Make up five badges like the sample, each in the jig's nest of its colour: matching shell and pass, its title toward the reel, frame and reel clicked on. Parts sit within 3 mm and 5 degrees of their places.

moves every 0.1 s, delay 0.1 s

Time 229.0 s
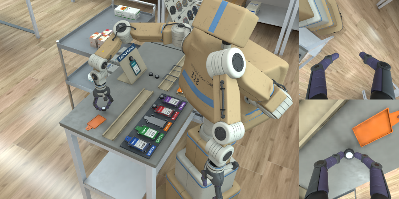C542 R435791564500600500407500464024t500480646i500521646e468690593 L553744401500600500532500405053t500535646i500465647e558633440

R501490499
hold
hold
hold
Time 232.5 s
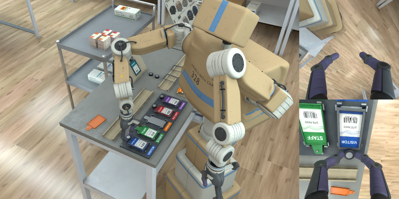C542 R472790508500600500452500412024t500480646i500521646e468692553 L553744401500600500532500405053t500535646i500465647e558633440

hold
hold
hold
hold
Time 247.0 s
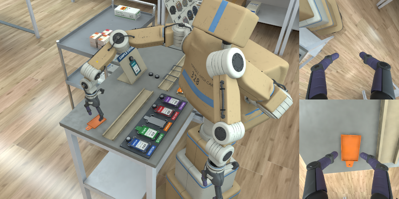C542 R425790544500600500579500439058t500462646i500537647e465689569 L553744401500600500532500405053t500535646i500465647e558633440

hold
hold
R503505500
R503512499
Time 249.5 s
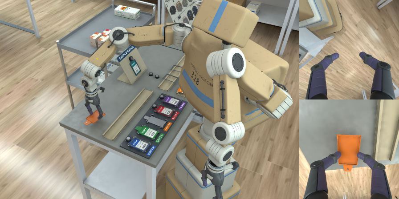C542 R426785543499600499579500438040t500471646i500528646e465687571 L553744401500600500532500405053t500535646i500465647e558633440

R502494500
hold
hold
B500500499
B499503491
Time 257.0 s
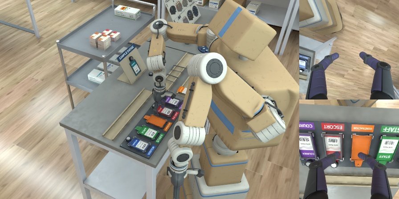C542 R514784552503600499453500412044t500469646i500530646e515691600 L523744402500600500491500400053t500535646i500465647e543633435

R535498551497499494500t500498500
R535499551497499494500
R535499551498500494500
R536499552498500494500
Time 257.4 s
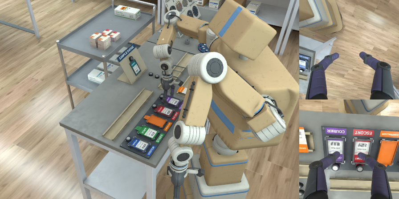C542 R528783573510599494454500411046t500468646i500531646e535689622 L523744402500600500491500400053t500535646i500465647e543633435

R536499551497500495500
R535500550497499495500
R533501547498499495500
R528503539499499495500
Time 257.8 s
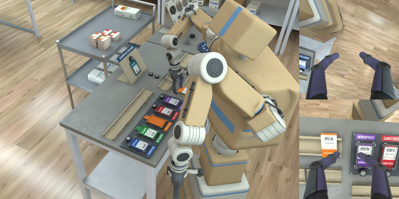C542 R542784595518598490454499411046t500468646i500531646e561686634 L523744402500600500491500400053t500535646i500465647e543633435

R518507526
R510510514500500498500
R504507505
hold
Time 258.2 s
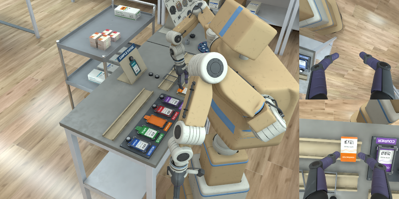C542 R550787607523597488455500411046t500468646i500531646e570685636 L523744402500600500491500400053t500535646i500465647e543633435

R501499499
hold
hold
hold
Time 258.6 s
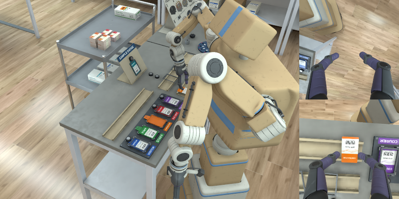C542 R550788608523597488454500411046t500468646i500531646e569685636 L523744402500600500491500400053t500535646i500465647e543633435

R501498498
hold
R501498498
hold
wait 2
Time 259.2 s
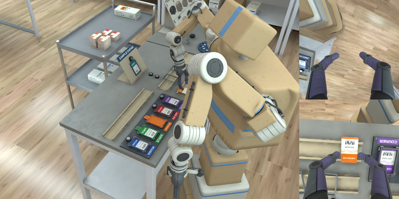C542 R550787607523597488454500411046t500468646i500531646e569685636 L523744402500600500491500400053t500535646i500465647e543633435

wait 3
R502505498
R503512498
R503515498
R503512498500500501500
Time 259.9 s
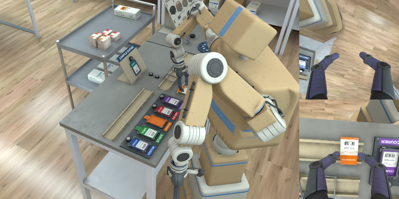C542 R551791607524596488454500411046t500468646i500531646e568686636 L523744402500600500491500400053t500535646i500465647e543633435

R503506499
hold
hold
hold
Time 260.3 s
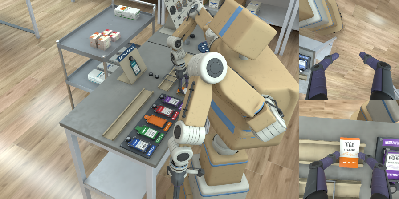C542 R551794607523597488454500411046t500468646i500531646e566686635 L523744402500600500491500400053t500535646i500465647e543633435

Rt500505500i500496500
hold
Rt500505500i500496500
Rt500505500i500496500
Rt500505500i500496500
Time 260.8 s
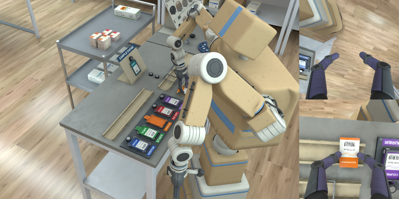C542 R551794607523597488454500411039t500473646i500528646e566686636 L523744402500600500491500400053t500535646i500465647e543633435

Rt500501500i500498500
Rt500502499i500496499
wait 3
R501495499
R501490499
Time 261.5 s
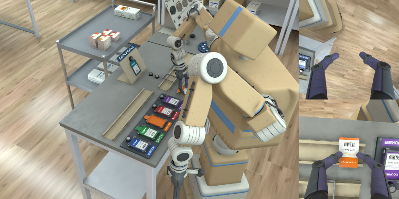C542 R551794607523597488454500411035t500475646i500527646e566686636 L523744402500600500491500400053t500535646i500465647e543633435

R501486498
R502485498
R501489499
hold
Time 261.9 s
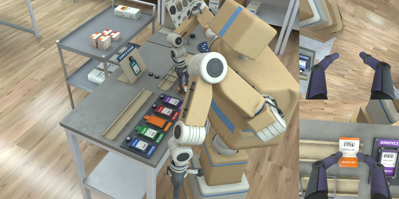C542 R551789606522597488454500411035t500475646i500527646e569685636 L523744402500600500491500400053t500535646i500465647e543633435

hold
hold
R496496492
R490492483501501501500
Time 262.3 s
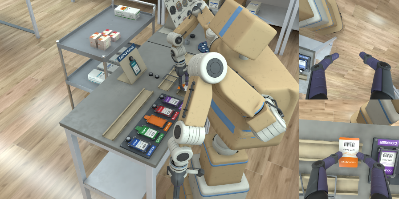C542 R551788606523597488454500411035t500475646i500527646e569685636 L523744402500600500491500400053t500535646i500465647e543633435

R481488471501501502500
R475487461501500502500
R470490453501500503500e449504487
R467493450502500503500e442503480
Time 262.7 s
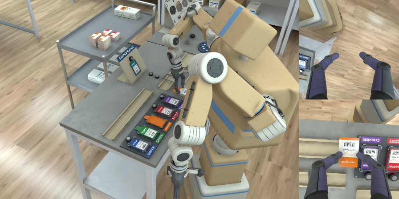C542 R542784593520597489454500411035t500475646i500527646e561686634 L523744402500600500491500400053t500535646i500465647e543633435

R466495450502501503500e439503472
R466498447501501503500
R465498447501501504500
R466499446501500504500
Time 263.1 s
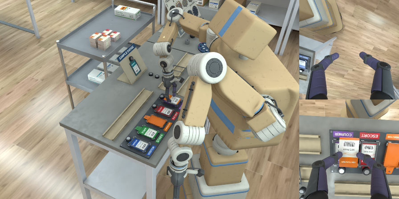C542 R528783572516598492453500412035t500475646i500527646e537688623 L522744402500600500491500400053t500535646i500465647e543633435

R467499448502500503500
R466501448502501503500
R469504452501501504500
R474508459501500504500e476505456
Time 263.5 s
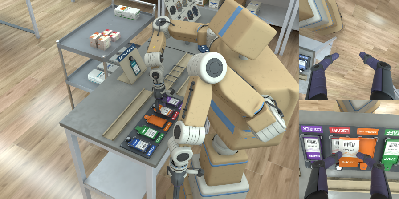C542 R512785549511599495452501412035t500475646i500527646e514691598 L522744402500600500491500400053t500535646i500465647e543633436

R484510474
R492511487
R498508496
hold
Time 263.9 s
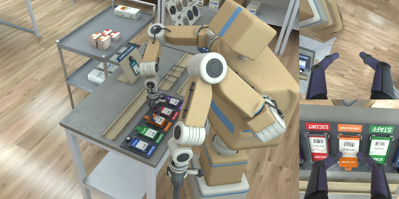C542 R507789541509599496453501412035t500475646i500527646e511693590 L523744402500600500491500400053t500535646i500465647e543633436

hold
R501499500500500501500
hold
hold
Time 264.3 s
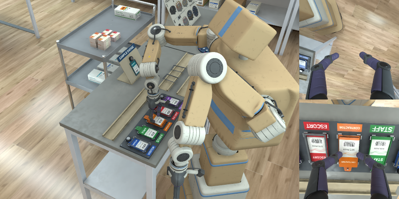C542 R507789541509600495453500412035t500475646i500527646e511693590 L523744402500600500491500400053t500535646i500465647e543633435

hold
hold
R501498501
R501498502
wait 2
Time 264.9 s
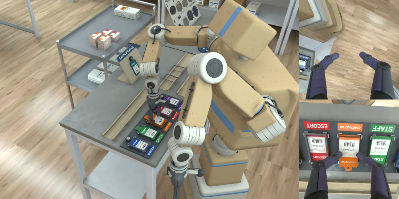C542 R507789542508600495453500412035t500475646i500527646e511693590 L523744402500600500491500400053t500535646i500465647e543633435

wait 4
R502501498
R502504498501500501500
R503505498
R503503499
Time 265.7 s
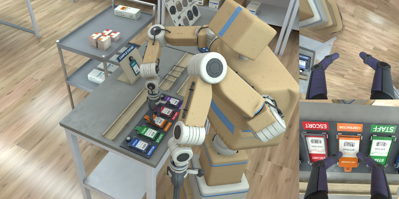C542 R508791541508600496453500412035t500475646i500527646e511695589 L523744402500600500491500400053t500535646i500465647e543633435

R503501499
R503499499
hold
hold
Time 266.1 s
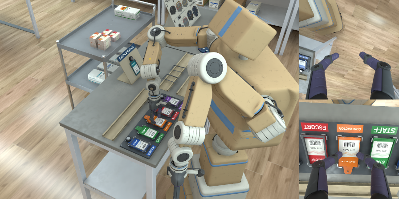C542 R508791541508600496453500412035t500475646i500527646e511695589 L523744402500600500491500400053t500535646i500465647e543633435

hold
R500496500501500502500
R500494501501500503500
R501495500502500504500
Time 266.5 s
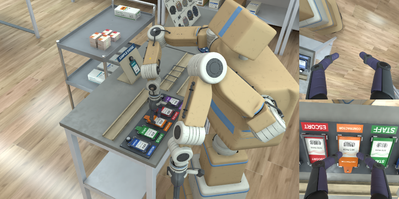C542 R508791541506600497453500412035t500475646i500527646e511695589 L523744402500600500491500400053t500535646i500465647e543633435

R502498500503501505500
R502501499
R503502499
R503502499
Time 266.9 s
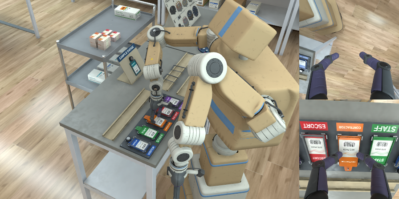C542 R508791541501600499452500412035t500475646i500527646e510695587 L523744402500600500491500400053t500535646i500465647e543633435

R503500499
hold
hold
hold
R500496500501499502500
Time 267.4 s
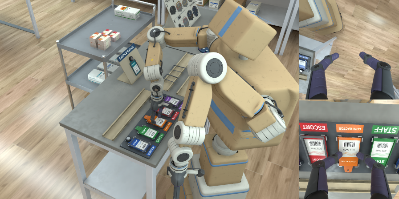C542 R509791541501600499452500412035t500475646i500527646e510695587 L523744402500600500491500400053t500535646i500465647e543633435

R499495501502499504500
R501498500
R502502500501500502500
R503502499501500501500
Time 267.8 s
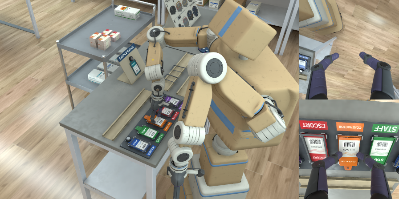C542 R508790541498600501453500412035t500475646i500527646e510695586 L523744402500600500491500400053t500535646i500465647e543633435

R504500499
R503499499
Rt500503499i500496499
Rt500502500i500497500
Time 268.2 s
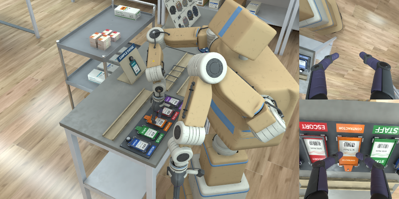C542 R509791540497600502453500412031t500476645i500524646e510696585 L523744402500600500491500400053t500535646i500465647e543633435

Rt500501501i500499501
Rt500499501i500501501
Rt500496500i500503500
R501498500t500493500i500506500
Rt500492500i500508500
hold
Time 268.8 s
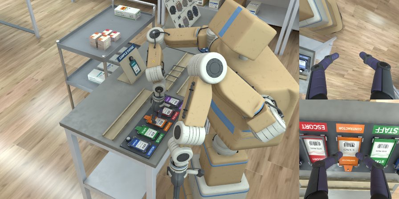C542 R509791540497600502453500412034t500474646i500525646e510696585 L523744402500600500491500400053t500535646i500465647e543633435

Rt500497500
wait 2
R501498500
R501497500
R501495500
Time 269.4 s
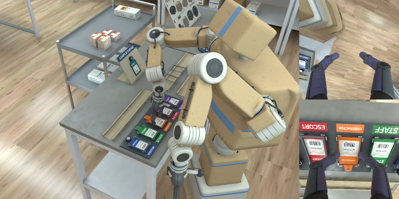C542 R509791541497600502453500412046t500468646i500531646e510695585 L523744402500600500491500400053t500535646i500465647e543633435

R502491500
R502487499
R501486499
R501488500
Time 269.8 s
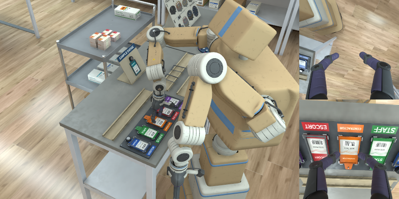C542 R509788541497600502453500412046t500468646i500531646e509694586 L523744402500600500491500400053t500535646i500465647e543633435

R501492500
hold
hold
hold
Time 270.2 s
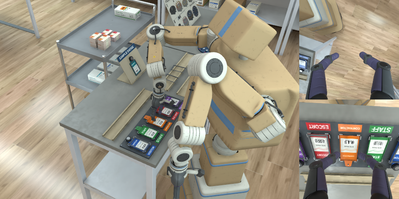C542 R509785540497600502453500412046t500468646i500531646e509692586 L523744402500600500491500400053t500535646i500465647e543633435

R504498510t500495500i500505500
R508496521
R513494537500499500500e514491536
R517494549
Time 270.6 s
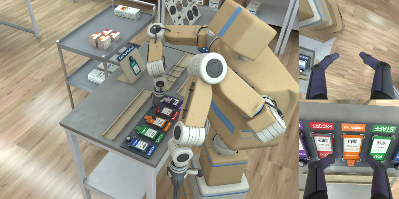C542 R510785544497600502453500412053t500465646i500534646e511691590 L522744402500600500491500400053t500535646i500465647e543633435

R519496557500499499500
R520497561500499499500
R522498563500499499500
R522499563500499499500
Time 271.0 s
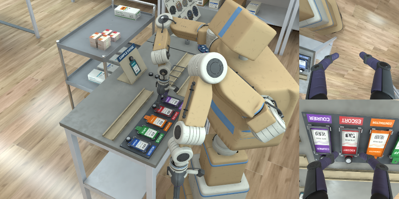C542 R517783567497600501454500411055t500464646i500536646e524688612 L523744402500600500491500400053t500535646i500465647e543633435

R522499563500499500500
R521499562500498500500
R521498562
R521498563500499499500
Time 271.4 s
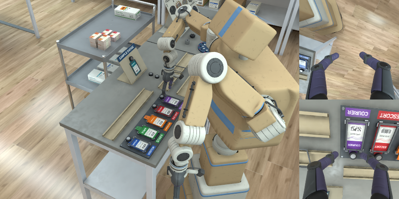C542 R526783597498600500456499410055t500464646i500536646e559686634 L523744402500600500491500400053t500535646i500465647e543633435

R521498562
R522499563501498500500
R521499562501498500500e538499501 Le499501501
R521498561e528501499
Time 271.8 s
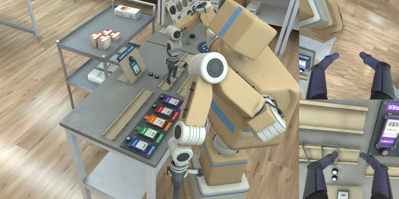C542 R533783620499600500457499410055t500464646i500536646e576684637 L523744402500600500491500400053t500535646i500465647e543633435

R521498561501499500500e518499500
R521499561501498499500e509499498
R519498557e500498500
R516499549501499500500e494500501
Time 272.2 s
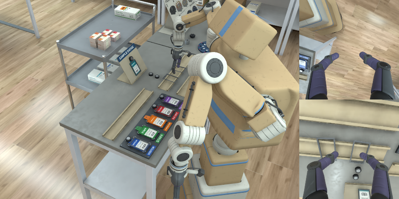C542 R541783646500600499459499409055t500464646i500536646e586684636 L523744402500600500491500400053t500535646i500465647e543633435

R512504534e491500501
R507508519
R503506507
R501501501501499500500
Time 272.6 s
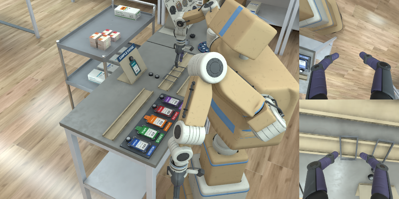C542 R546786662500600499460499408055t500464646i500536646e582684636 L523744402500600500491500400053t500535646i500465647e543633435

hold
hold
hold
hold
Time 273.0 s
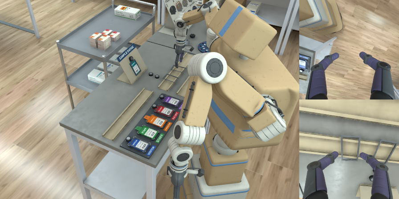C542 R546786662500600500461500408055t500464646i500536646e583684636 L523744402500600500491500400053t500535646i500465647e543633435

R501499498
R501499497
hold
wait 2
R501505498
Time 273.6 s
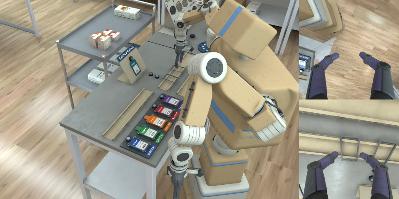C542 R546786662500600500461500408055t500464646i500536646e583684636 L523744402500600500491500400053t500535646i500465647e543633435

R500511498
R500514498
R500512498
R501507498
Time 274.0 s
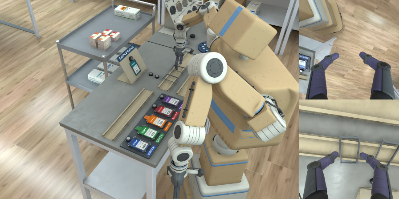C542 R546791662500600500461500408055t500464646i500536646e580685637 L523744402500600500491500400053t500535646i500465647e543633435

hold
hold
hold
hold
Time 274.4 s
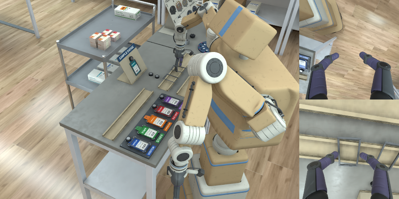C542 R546793661500600500460500408055t500464646i500536646e579685637 L523744402500600500491500400053t500535646i500465647e543633435

R501498500t500506500i500494500
Rt500512500i500488500
Rt500512500
Rt500503499i500494499
Rt500508497i500486496
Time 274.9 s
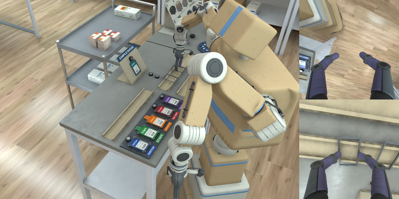C542 R546793661500600500461500408041t500472646i500529647e579685637 L523744402500600500491500400053t500535646i500465647e543633435

Rt500514495i500478493
R501498499t500516496i500477493
R501494499
R501489499
R502486499
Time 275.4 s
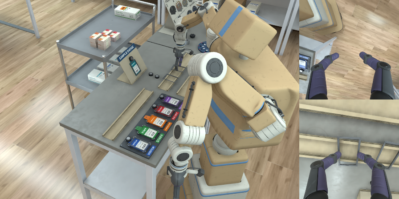C542 R546791662500600500461500408040t500472646i500529647e580685637 L523744402500600500491500400053t500535646i500465647e543633435

R501485499
R501489499
hold
hold
